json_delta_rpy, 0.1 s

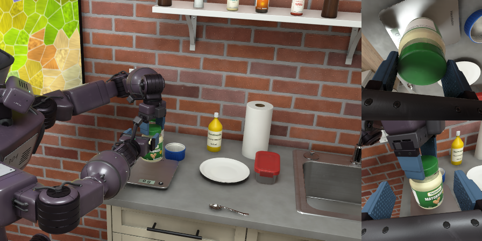R 599 189 204, 9 100 -1, 100 -9 -1, 94. L 609 277 202, 0 0 -100, 49 87 0, 69. Camera 995 -1098 832, -18 90 -39, 98 21 4

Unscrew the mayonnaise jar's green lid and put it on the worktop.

{"right": {"position": {"x": 0.7, "y": 3.0, "z": -10.4}}, "left": {"grip": 0.63}}
